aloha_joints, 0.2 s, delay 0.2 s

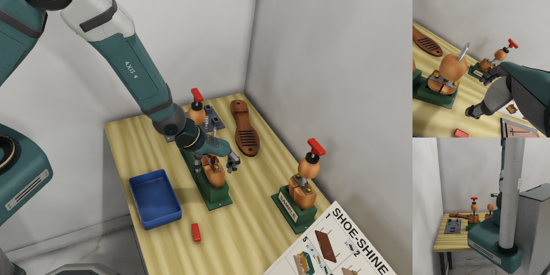R joints 51 34 123 -15 5, 394 -388 969, 5 2 -100, 57 -82 1, 70, tips 15 4 125, 21 89 126, 4 89 125. Torso joints 743. Base. Camera -187 -633 1687, 65 31 -69, 46 -89 4
[0.896, 0.593, 2.145, -0.255, 0.092, 0.73, 0.015, 0.004, 0.125, 0.021, 0.089, 0.126, 0.004, 0.089, 0.125, 0.743, 0.000, 0.000, 0.000]

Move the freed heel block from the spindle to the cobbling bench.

[0.760, 0.518, 2.058, -0.086, 0.019, 0.74, 0.015, 0.004, 0.125, 0.021, 0.089, 0.126, 0.004, 0.090, 0.125, 0.743, 0.000, 0.000, 0.000]
